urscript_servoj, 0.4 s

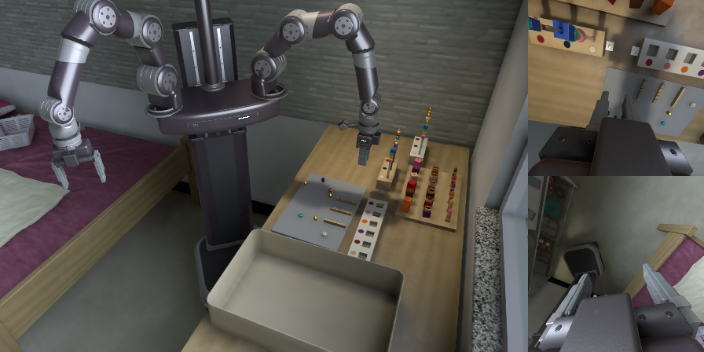R joints 46 6 44 91 0 39 -46, 309 -446 301, 0 0 -100, 0 -100 0, 94. L joints 53 38 30 97 -2 15 -1, 275 478 155, -1 0 -100, 77 -64 -1, 27. Torso joints 816. Base. Camera 1321 -139 951, -79 18 -59, 26 97 -4
servoj([0.8035, 0.1051, 0.7662, 1.5909, -0.0016, 0.6799, -0.8024]) # right
rq_move(0) # right
servoj([0.9282, 0.6654, 0.5231, 1.6981, -0.0266, 0.2581, -0.0250]) # left
rq_move(183) # left
set_torso([0.816])
set_base([0.000, 0.000, 0.0000])

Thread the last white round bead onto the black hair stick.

servoj([0.8041, 0.1062, 0.7658, 1.5900, -0.0003, 0.6809, -0.8039]) # right
servoj([0.6549, 0.7158, 0.5552, 1.6816, 0.0078, 0.1914, 0.2147]) # left
set_base([0.000, 0.000, -0.0003])
